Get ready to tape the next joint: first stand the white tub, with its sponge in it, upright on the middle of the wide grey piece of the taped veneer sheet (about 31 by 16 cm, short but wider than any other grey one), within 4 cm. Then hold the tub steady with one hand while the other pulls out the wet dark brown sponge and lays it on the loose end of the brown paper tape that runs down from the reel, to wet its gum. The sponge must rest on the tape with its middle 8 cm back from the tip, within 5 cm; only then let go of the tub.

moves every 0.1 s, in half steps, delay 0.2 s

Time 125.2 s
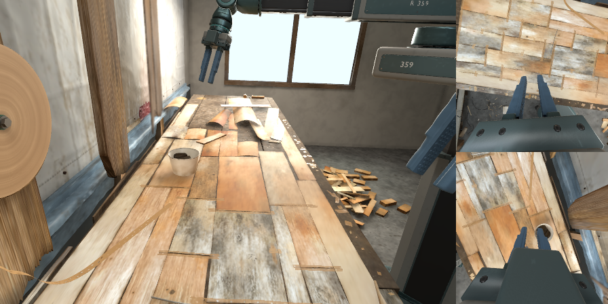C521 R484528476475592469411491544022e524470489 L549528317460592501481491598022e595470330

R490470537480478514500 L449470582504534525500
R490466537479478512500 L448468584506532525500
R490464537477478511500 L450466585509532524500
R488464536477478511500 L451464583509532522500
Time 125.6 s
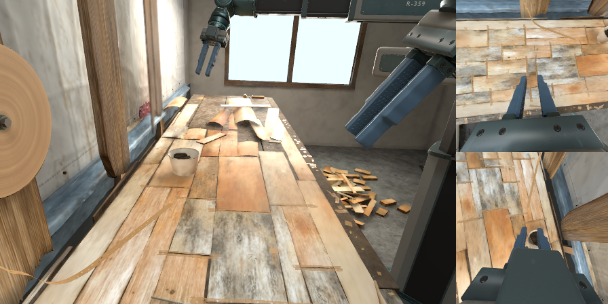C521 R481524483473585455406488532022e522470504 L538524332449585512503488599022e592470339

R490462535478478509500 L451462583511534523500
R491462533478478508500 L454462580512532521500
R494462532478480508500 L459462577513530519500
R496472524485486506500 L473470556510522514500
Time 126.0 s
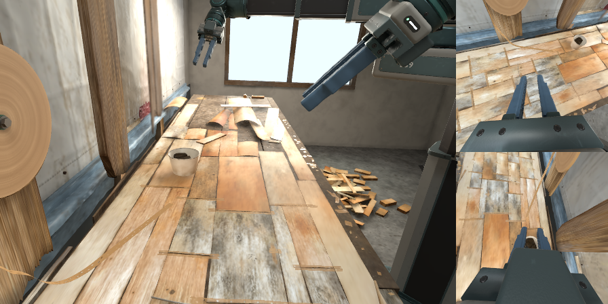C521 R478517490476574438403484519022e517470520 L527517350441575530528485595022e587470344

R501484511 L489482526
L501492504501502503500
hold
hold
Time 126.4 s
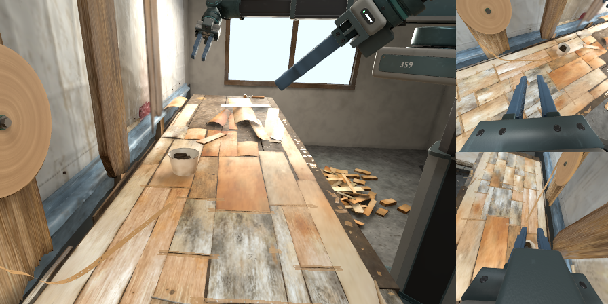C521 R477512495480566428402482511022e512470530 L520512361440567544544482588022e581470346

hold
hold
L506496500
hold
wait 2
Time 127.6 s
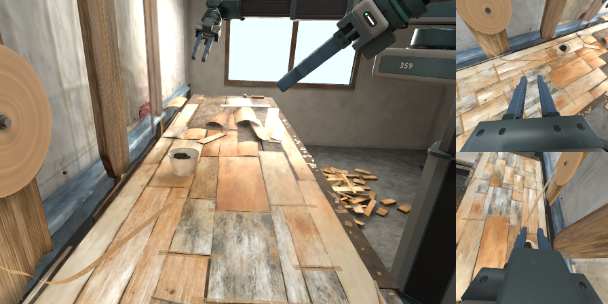C521 R477513495480567428402482511022e513471530 L521513361439566544544482588022e582471346

R503544499e498544499 L504544501e499544502
R504550499e497546497 L504550499e497546503
R504554499e497546495 L504554499e495546503
R504552501e499546497 L503552499e495546503
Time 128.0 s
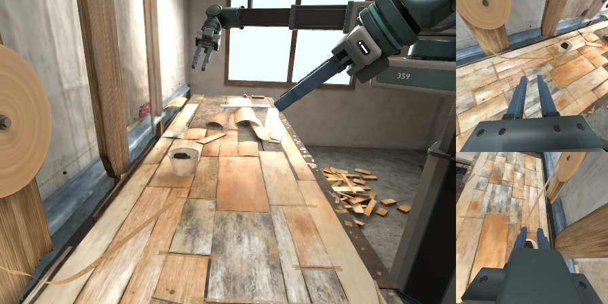C521 R477520495480567428402482511022e512479530 L521520361439567544544482588022e582479346

R502548501e498546499 L502550501e497546501
R502546501e497546501 L502548501e499546502
R504550499e498546499 L504550501e499546502
R504550499e498546499 L504550499e499546502
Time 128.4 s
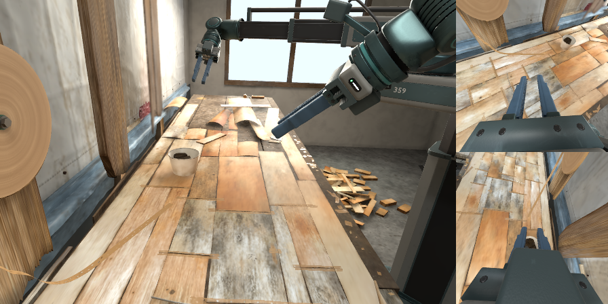C521 R477531495480568429402483511022e512489529 L521531361440568543544483588022e581489346

R504548499e498546499 L504548499e500546500
R502548501e497546501 L503548499e498546499
R502548501e497546501 L503550499e497546501
R502548501e497546501 L502550501e497546501
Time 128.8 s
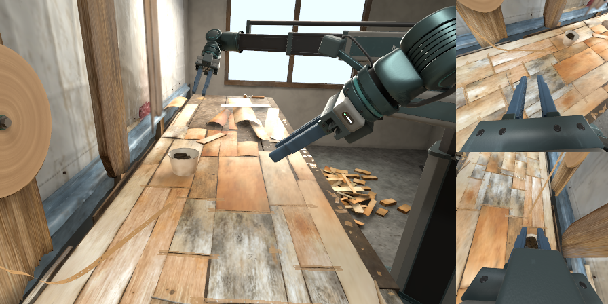C521 R477541495480568429402483511022e512499529 L521541361440568543544483588022e581499346

R504548499e498546499 L504550501e499546502
R504548499e498546499 L504550501e499546502
R502548501e498546499 L503548499e500546500
R502548501e497546501 L503548499e498546499
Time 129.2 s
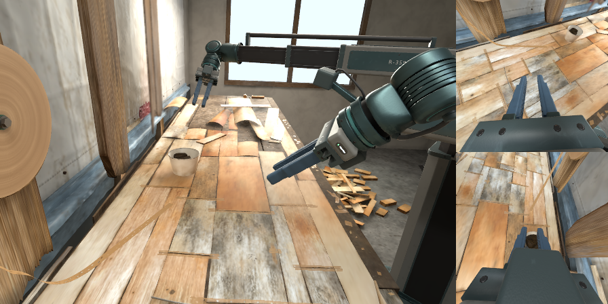C521 R477552495480568429402483511022e512509529 L521552361440568543544483588022e581509346

R502546501e497546501 L503548499e500546500
R504546499e500546500 L504546501e500546500
R504548499e498546499 L502548501e499546502
R503548499e498546499 L503550499e497546501
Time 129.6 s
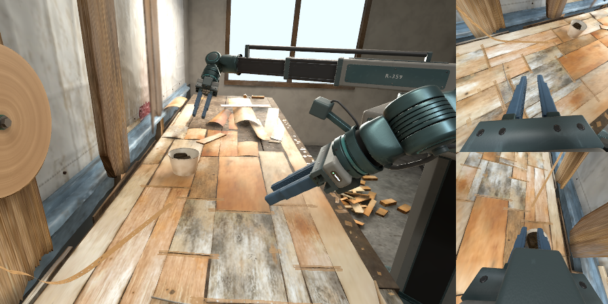C521 R477562495480568429402483511022e512519529 L521562361440568543544483588022e581519346

R502548501e497546501 L503550499e498546499
R502548501e497546501 L504550499e500546500
R504548501e497546501 L504548501e499546502
R503548499e498546499 L502548501e499546502
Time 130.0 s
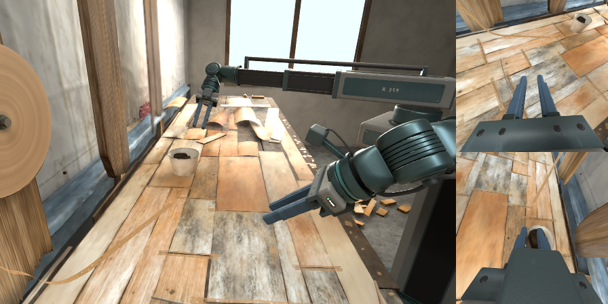C521 R477572495480568429402483511022e512529529 L521572361440568543544483588022e581529346

R503546499e497546501 L502546501e500546500
R502542501e499546504 L503542499e501546498
R504534501e500546506 L503536499e505546497
R502526501e499534504 L503526499e503534499
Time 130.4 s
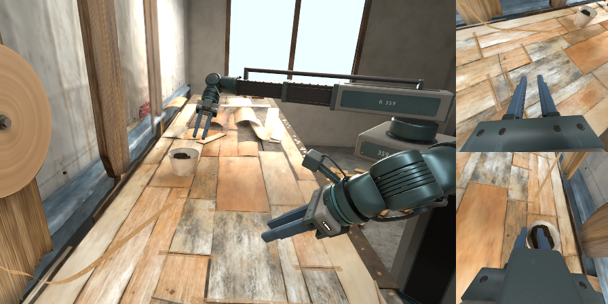C521 R477581495480568429402483511022e512539529 L521581361440568543544483588022e581539346

R503514499e497520501 L502516501e500520500
R503504499e497510501 Le499508502
hold
hold
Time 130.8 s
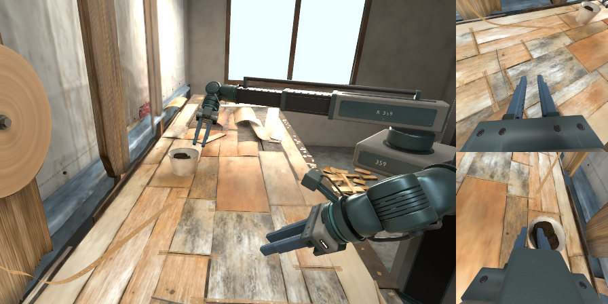C521 R477589495480567428402482511022e512546530 L521588361439566544544482588022e582546346

R502510494509502499500
R500526487518502498500
R501530484522504497500
R500528487522504499500
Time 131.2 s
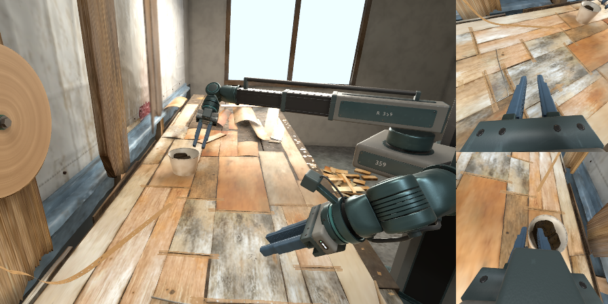C521 R477591494480570431402483511022e512547529 L521589361439566544544482588022e582547346

R499526489522504499500
R499526491523504499500
R499524491522504499500
R500516494518504498500
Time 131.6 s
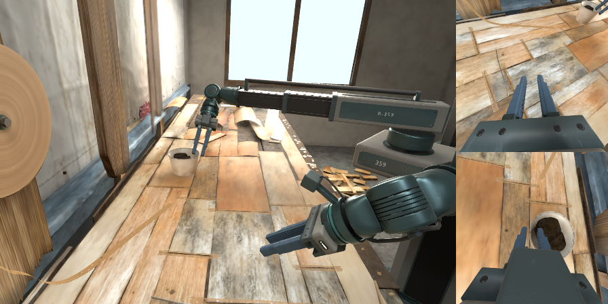C521 R476597492479580444402483511022e513547520 L521589361439566544544482588022e582547346

R501508496
hold
hold
R502496501499500502478
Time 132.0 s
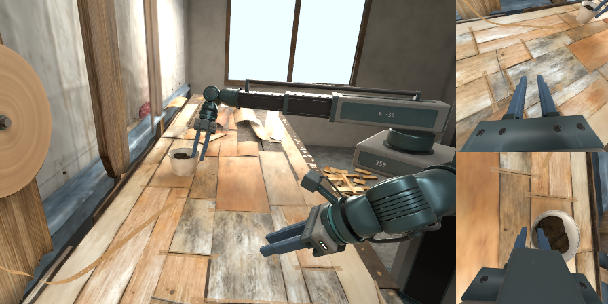C521 R476601490479586452402483511022e513547513 L521589361439566544544482588022e582547346

hold
hold
hold
hold
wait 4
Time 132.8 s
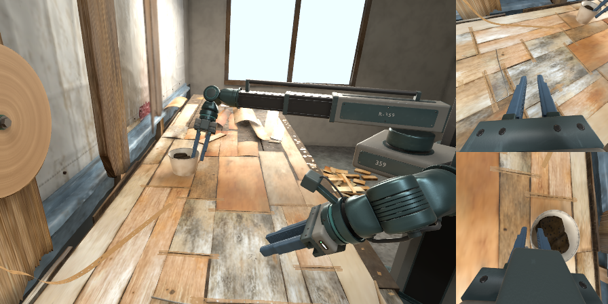C521 R476601491479585452402482511022e513547512 L521589361439566544544482588022e582547346

hold
R503496499
R503490499493498502500
R503480499485496501500
R502472501478496501500
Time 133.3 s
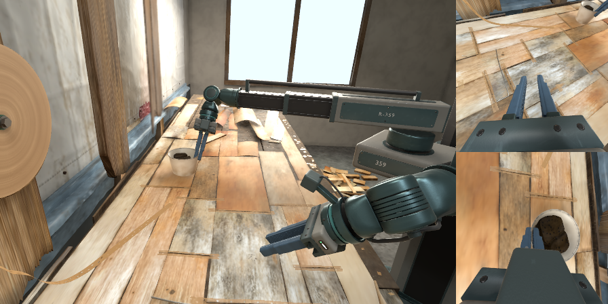C521 R476601491479585452402482511003e513547513 L521589361439566544544482588022e582547346

R502466501476496502500
R502464501475496504500
R502464501478496503500
R502476501487498502500
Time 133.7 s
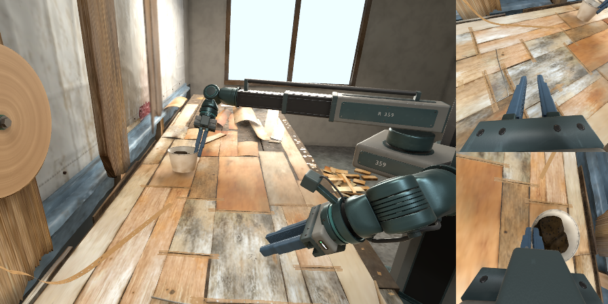C521 R476596490480578441402483511003e512547518 L521589361439566544544482588022e582547346

hold
R503494499
hold
hold
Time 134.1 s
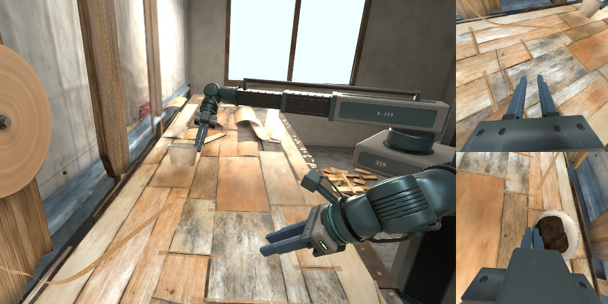C521 R476592491480572433402483511003e512547523 L521589361439566544544482588022e582547346

hold
R515496475
R529496446
R540496425
R545494416
R550494409
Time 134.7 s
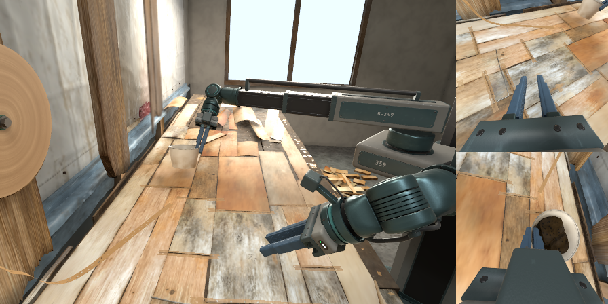C521 R478592485480572433402483511003e514547518 L521589361439566544544482588022e582547346

R550494403
R551496399
R553496400
R552494402
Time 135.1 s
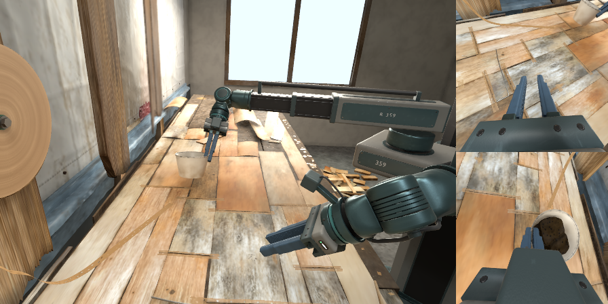C521 R486592469480572434402483511003e524547502 L521589361439566544544482588022e582547346

R552494402
R552494402
R553494400
R553494400
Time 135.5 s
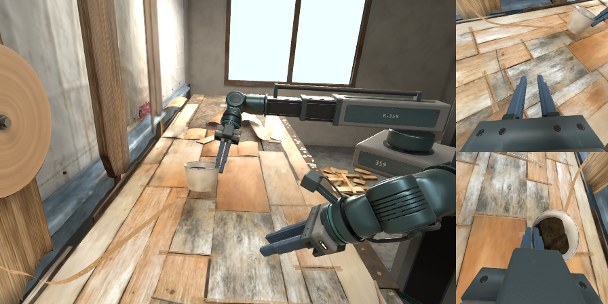C521 R497592446480572434402483511003e535547484 L521589361439566544544482588022e582547346

R553496400
R552496402
R552496402
R552494402
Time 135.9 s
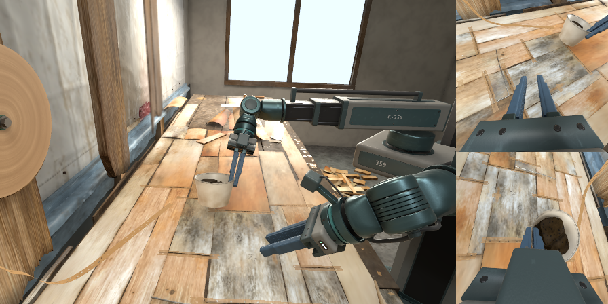C521 R508592425480572434402483511003e546547467 L521589361439566544544482588022e582547346

R552496402
R549500405502500501500
R547508412506500500500
R540516425513502498500
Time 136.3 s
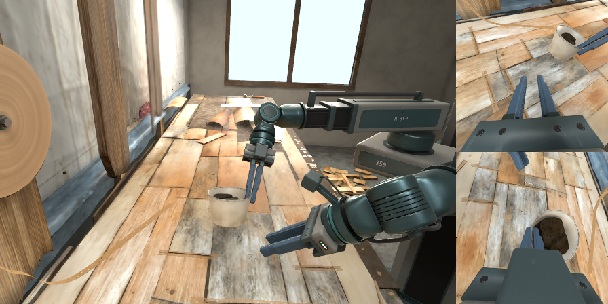C521 R517592407480572434402483511003e556547450 L521589361439566544544482588022e582547346

R533524439520504498500 L500496506
R519528462522504499500 L483494530501500503500
R510526482522504499500 L466492558
R504520495520504498500 L455492569501500503500
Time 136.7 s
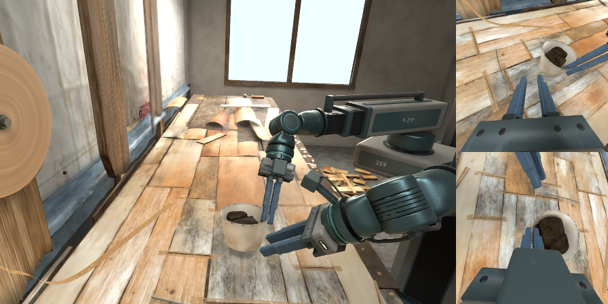C521 R525595389480577439402483511003e562547434 L521589361439566544544482588022e582547346

R504514501518502498519 L459492564501500503500
R504508501 L476492540
R501502503504500499500
hold
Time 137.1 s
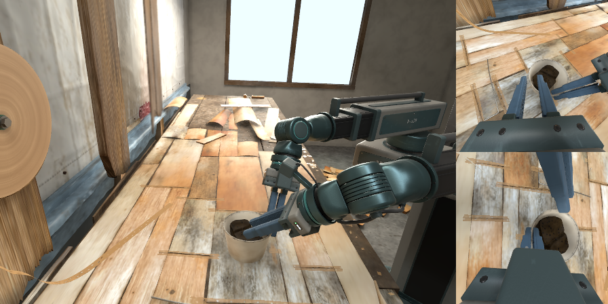C521 R527601385479585452402482512003e563547426 L514588372438565544544482588022e575547356

hold
hold
hold
hold
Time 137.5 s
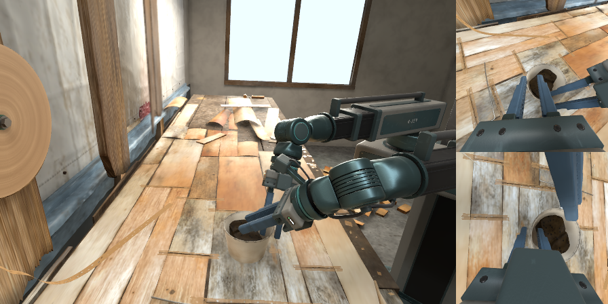C521 R527601386479587455402482511022e563547425 L511588376438565544544482588022e574547358

hold
hold
R504496499
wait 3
R503488503491498501500 L496516499495502490500
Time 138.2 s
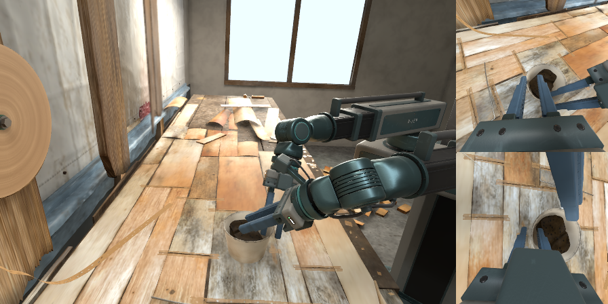C521 R528601386479587455402483511022e563547425 L512588376438565544544482588022e574547358

R504476506480496502500 L491532497490504480500
R505466510473496504500 L487538500487504477500
R503458509470494502500 L491536501487504477500
R497456509470490501500 L492534504487504477500
R486460510473484499540 L492532504487504477500
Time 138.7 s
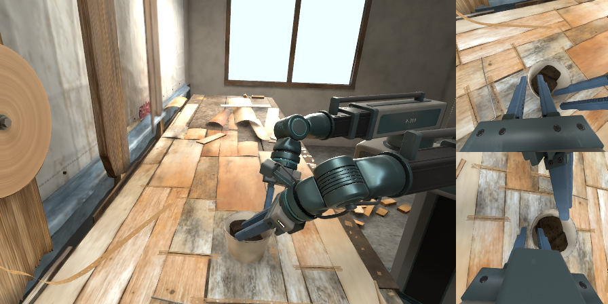C521 R528598386479581445402483511022e564547431 L510593375446573542544482588022e567547359

R471470511480478495540 L494526504489504477500
R460480512488472492540 L496520505491504482478
R454488512493468489540 L499510504495502490500
R456492512496468488540
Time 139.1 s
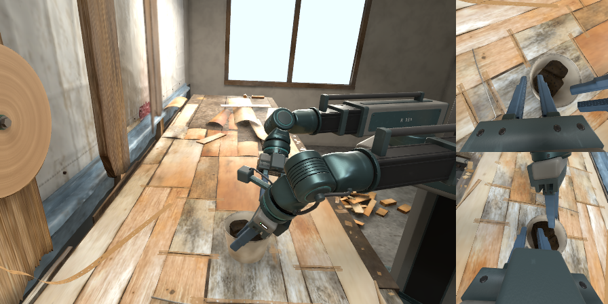C521 R526591388485570430401484506022e557547440 L508599376459584537544483588022e557547362

R460492512499472489538
R468494508499478491500 L502498501500500500500
R482496504499488496500
hold
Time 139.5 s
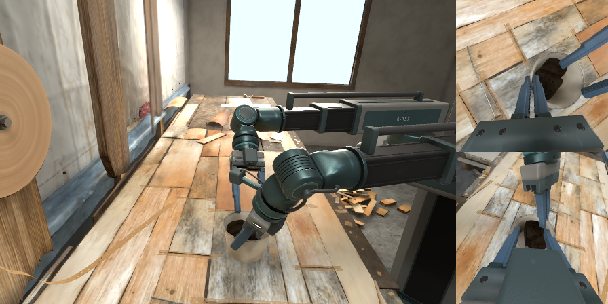C521 R515589391508567426402493482058e535547442 L507602377465587535544482588005e554547363

hold
hold
R504508495505492504500
R504518489512484508500
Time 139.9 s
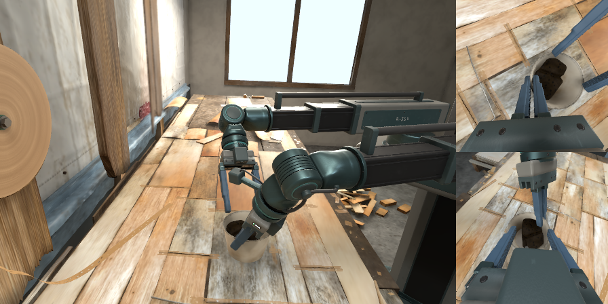C521 R513589392514567427403495477067e529547443 L507602377465587535544482588005e553547363

R503526484517478512500 L503498499
R505528485519480513500
R506530487521484513500
R505528491521490511500
